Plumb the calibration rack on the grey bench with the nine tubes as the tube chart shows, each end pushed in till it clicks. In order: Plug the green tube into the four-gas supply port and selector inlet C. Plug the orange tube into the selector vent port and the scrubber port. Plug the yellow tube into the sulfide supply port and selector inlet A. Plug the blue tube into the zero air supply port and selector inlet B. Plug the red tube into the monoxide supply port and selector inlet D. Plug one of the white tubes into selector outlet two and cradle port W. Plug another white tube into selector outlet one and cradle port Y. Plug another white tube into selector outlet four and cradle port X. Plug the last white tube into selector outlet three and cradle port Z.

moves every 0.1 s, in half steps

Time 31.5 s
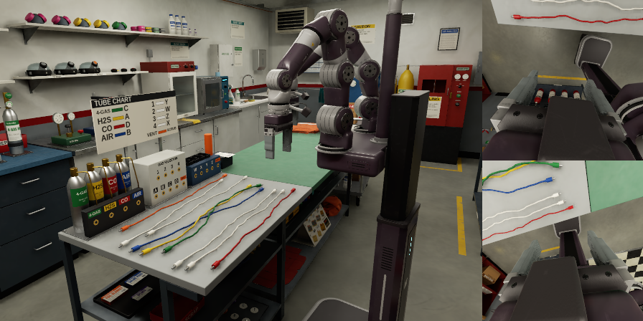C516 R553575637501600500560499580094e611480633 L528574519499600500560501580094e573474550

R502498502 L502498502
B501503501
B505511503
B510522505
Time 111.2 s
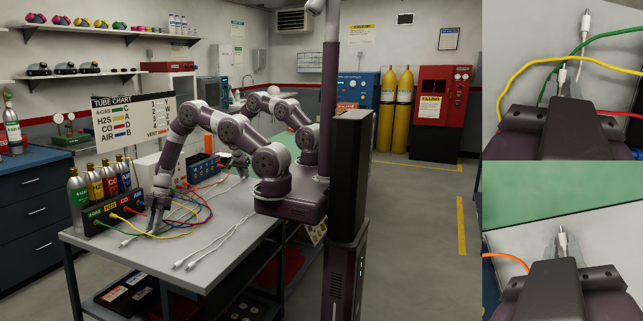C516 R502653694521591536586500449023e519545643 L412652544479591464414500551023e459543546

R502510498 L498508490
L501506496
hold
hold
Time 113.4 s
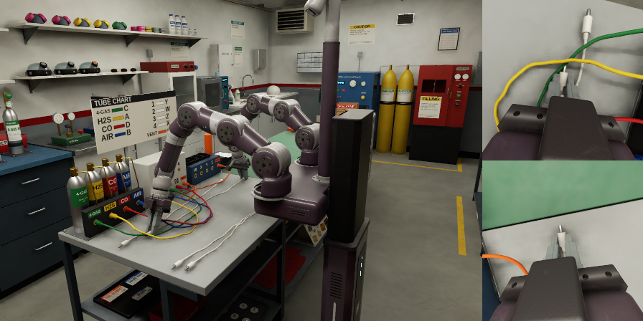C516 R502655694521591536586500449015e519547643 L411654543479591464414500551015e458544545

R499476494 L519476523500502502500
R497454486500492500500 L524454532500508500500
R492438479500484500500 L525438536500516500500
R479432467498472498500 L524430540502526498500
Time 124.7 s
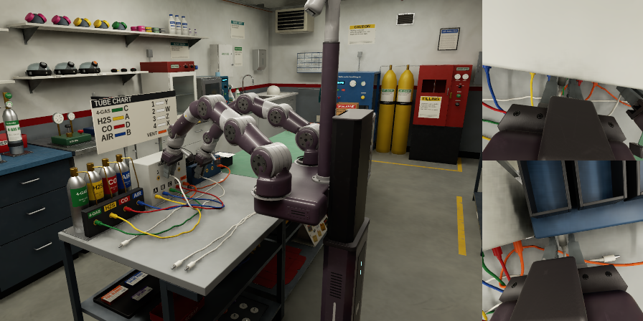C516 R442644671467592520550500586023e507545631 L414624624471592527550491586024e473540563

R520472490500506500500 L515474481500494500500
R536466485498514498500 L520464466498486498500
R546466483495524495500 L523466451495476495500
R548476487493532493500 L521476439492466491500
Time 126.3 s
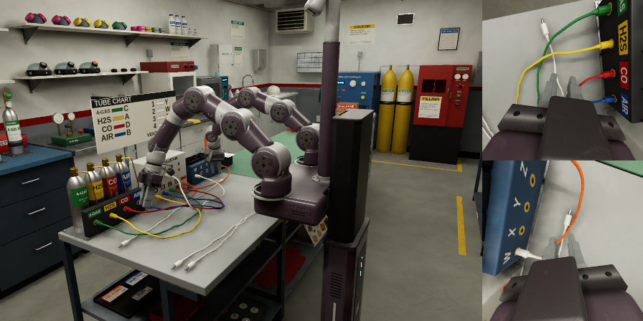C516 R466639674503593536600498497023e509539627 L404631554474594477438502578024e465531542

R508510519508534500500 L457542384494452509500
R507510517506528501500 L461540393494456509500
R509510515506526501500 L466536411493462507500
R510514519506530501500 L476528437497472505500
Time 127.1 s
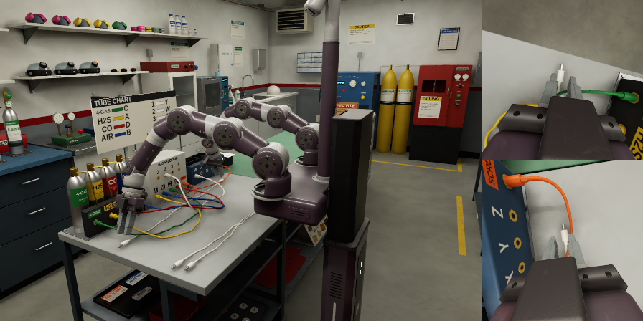C516 R469647683518591538590500457023e505551631 L392646525482591462410500544024e452546532

L499500496
hold
hold
hold
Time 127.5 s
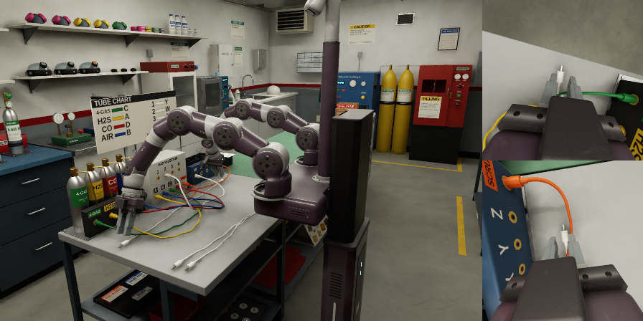C516 R469647683519591538590500457023e505552632 L392646525481591462410500544024e452546532

R506498519 L504500499
R512500539500502502500 L508504498498498500500
R511516537 L508518500
R511530524 L506530501
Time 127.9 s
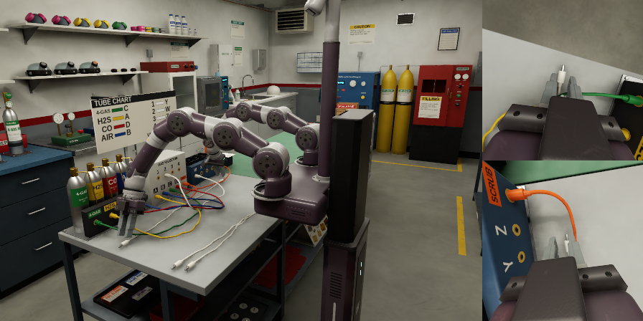C516 R470648689518591538590500456023e506554635 L392647525482590461410500543024e451548533

R514524508 L504530499
R519510494 L504520497
R513504483 L504510497
R500506480 L502502500
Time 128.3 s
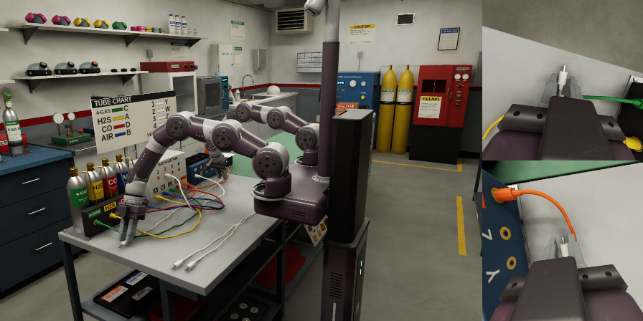C516 R473652688518591538590501456023e507555636 L393653525482590461410500543024e450551533

R492510477 L502500500
R490512478 L502502500
R492510481 L502502500
R495508485 L502502500
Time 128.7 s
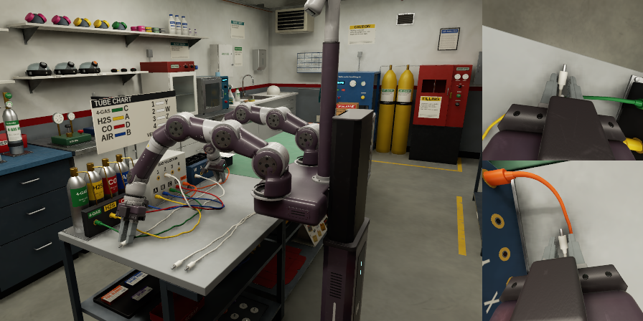C516 R471654684518591538590501456023e505556634 L393653525482590461410500543024e450552533

R500508490 L502502500
R501510494 L502504500
hold
hold
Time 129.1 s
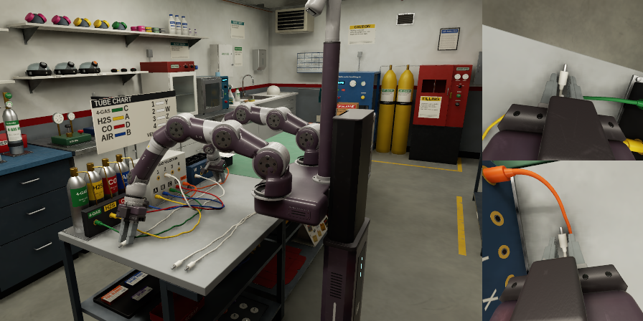C516 R470654684518590539590501456023e504557633 L393654525482590461410500543024e450552533

R503510495498502500477 L500500500500500498477
hold
L502498500500500500500
hold
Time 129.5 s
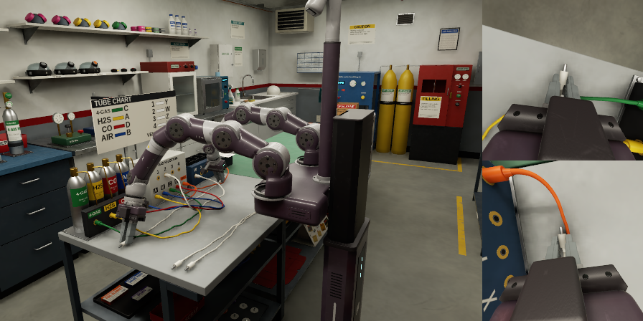C516 R471654683519590538590500456014e504557633 L393654525482591461410500543015e450553533

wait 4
R500500500500500500500
hold
R502500500
hold
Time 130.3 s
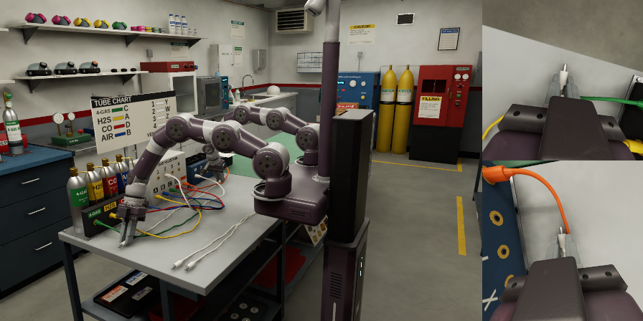C516 R470654683520590538590499456014e504557633 L393654525482590461410501543015e450553533

R502498500500500500500
hold
hold
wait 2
R502498500500500500510
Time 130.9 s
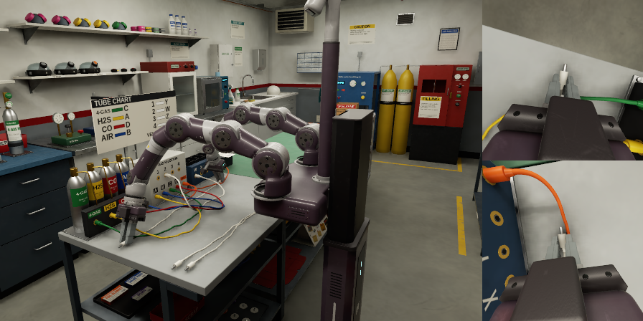C516 R470654683520590538590499456014e504557633 L393654525482590461410500543015e450552533

R502498500500500500508
hold
hold
R504494501498500502500
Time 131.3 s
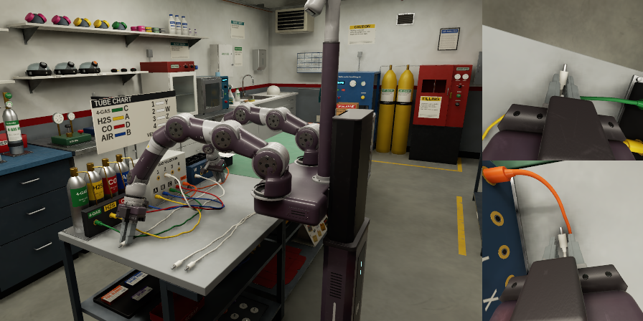C516 R470654684520590538590499456022e504557633 L393654525482590461410500543015e450552533

R507482505
R509474517498500502500
R511470535
R513474544
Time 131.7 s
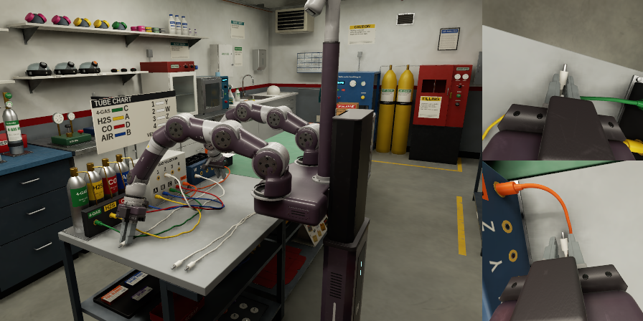C516 R472650687518591538590500456022e506554635 L393654525482591461410500543015e450552533

R513482544
R511490535
hold
R503496504
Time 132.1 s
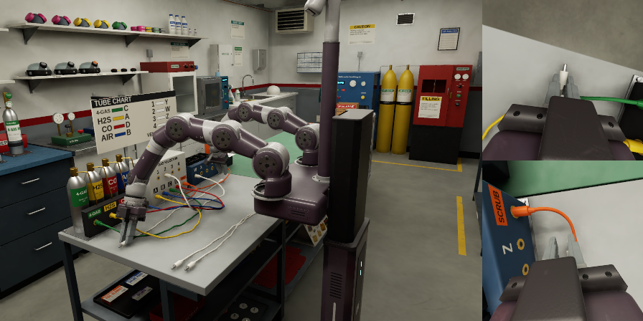C516 R473648694519591537590500456022e508555638 L393654525482590461410500543015e450552533

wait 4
R502498498
hold
hold
hold
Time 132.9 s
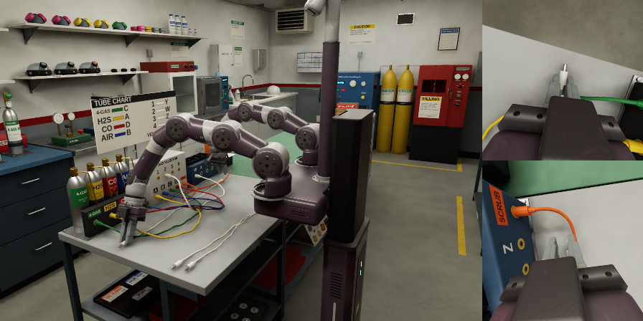C516 R473647694519591537590500456022e508555638 L393654525482590461410500543015e450552533

R500498500500502500489
R500500500
R500508500
R500516500
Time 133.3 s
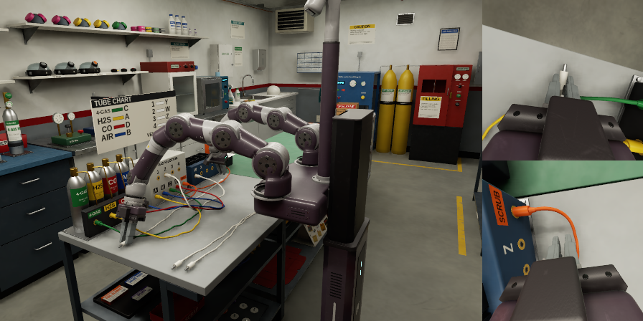C516 R473648694519591537589500455011e508556638 L393654525482590461410500543015e450552533

R500522500
R502526498
R504524497
R504516497500500502506
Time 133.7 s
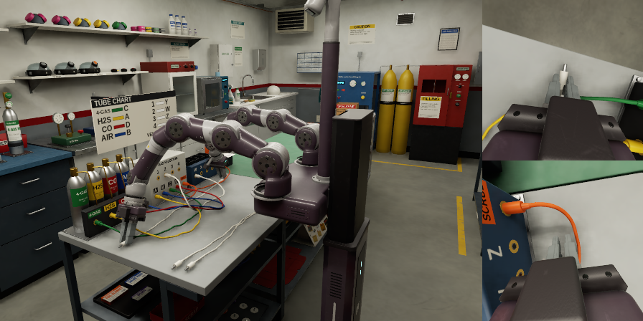C516 R473654694519591537589500455011e507560639 L393654525482590461410500543015e450552533

R507508497
R513502491500500500505
R511500486
R506500480
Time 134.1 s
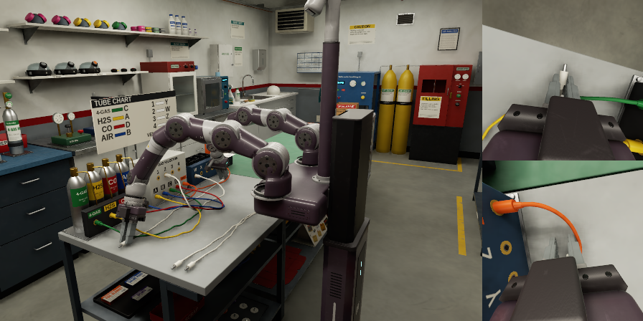C516 R474655693519591537589500455022e507559639 L393654525482590461410500543015e450552533

R500500478
R493498475
R488498470
R488498468
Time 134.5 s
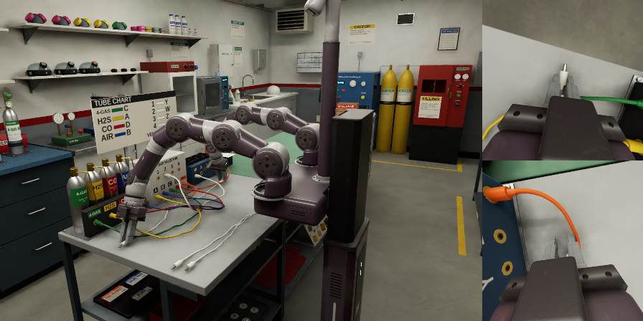C516 R473655688519591537589500455023e506558636 L393654525482590461410500543015e450552533

R488500472
R489500476
R493500483
R498502488
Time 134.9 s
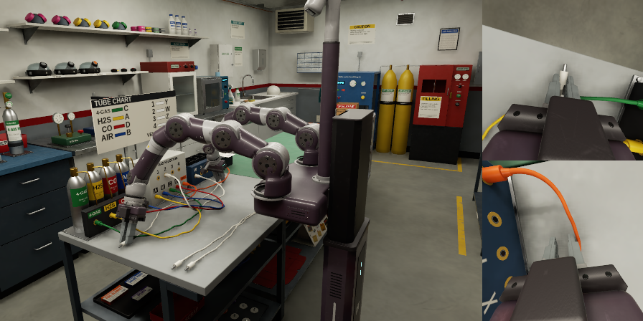C516 R470655683519591537589500455023e504558633 L393654525482590461410500543015e450552533

hold
R502502498
R502502500500500500477
hold
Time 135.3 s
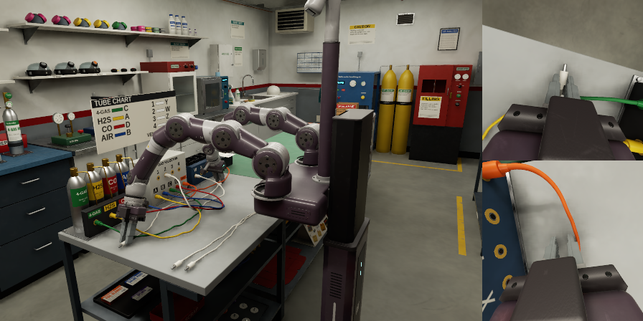C516 R470656683519591537589500455006e504558633 L393654525482590461410500543015e450552533

hold
hold
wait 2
R500494502
R501490506500496500500
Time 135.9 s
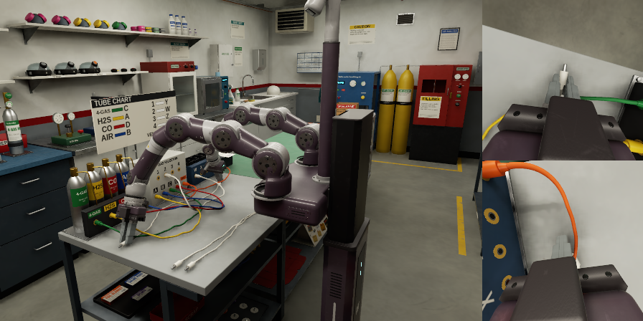C516 R470655683519591537589500455000e504558633 L393654525482590461410500543015e450552533

R500490510500486502500
R502494512502476502512
R502496510502472500500
R503498506500470500512
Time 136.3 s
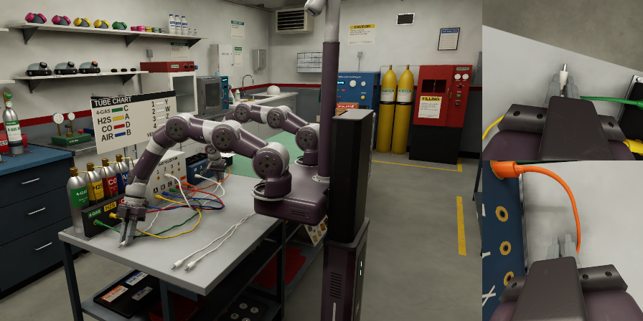C516 R470654685514591540594501466012e506555634 L393654525482590461410500543015e450552533

R505496503500472500500
R508498500500474500500
R506498499500484500500
hold
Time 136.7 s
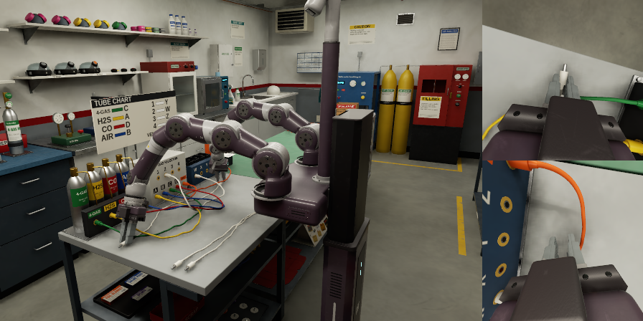C516 R470654685506591542599500486023e508552634 L393654525482590461410500543015e450552533

hold
hold
R502482498 L497498494
R501464496 L493496487
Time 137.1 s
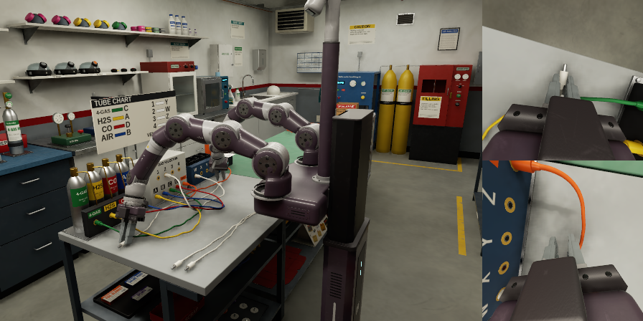C516 R470652685506591542599500486023e508551634 L392654524482590461410501543015e450553533

R500444490 L490494478
R497432482500502500500 L486494468
R490440461500508500500 L480494459
R486458438500512500500 L475494454
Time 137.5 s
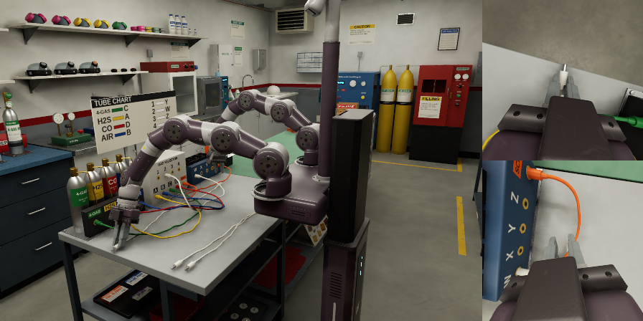C516 R469640679507591542598501482023e510542629 L388653517482591461410501543015e448553529

R482480420500516500500 L474496452
R481494412500520500500 L474498452
R483500410500520498500 L472498452
R483502412498520498500 L472498452
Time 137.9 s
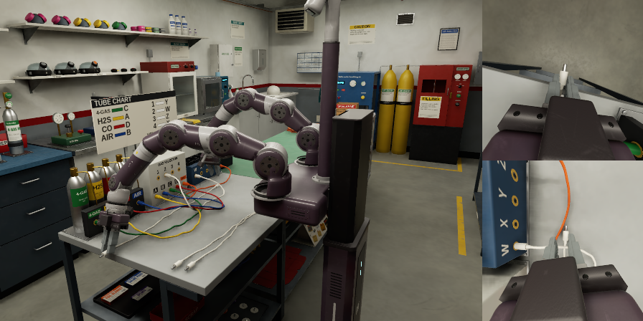C516 R465639661513590541595500470023e506540619 L382653507483591461410501543015e446556523

R485512421498520500500 L474496452
R488522437498518500500 L474496452
R492530459500514500500 L478496457
R496530478500510500500 L483498467
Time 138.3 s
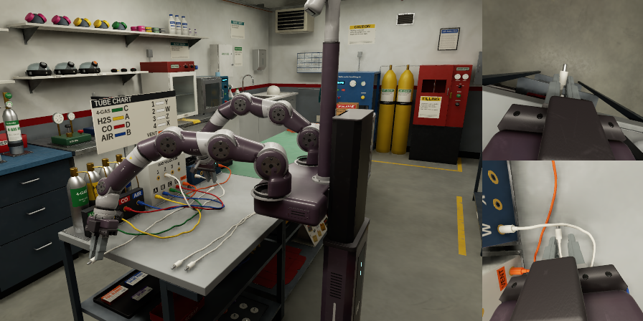C516 R462644650518590539591500458023e502543613 L376653497482591462410501543015e444561517

R500520492 L490496481
R502506498498502500500 L499496494
hold
R502498502
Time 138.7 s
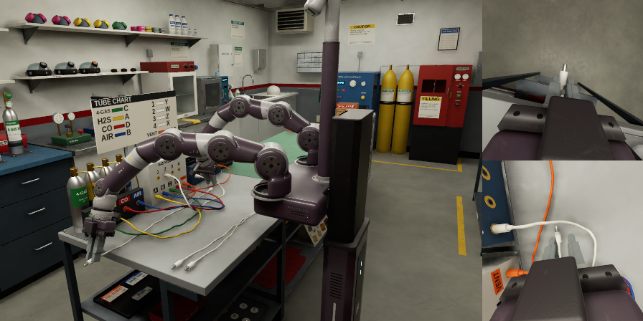C516 R462645649518590538590500457023e500546612 L375653496482590461410500543015e444562515

hold
hold
R502498502
L504496501
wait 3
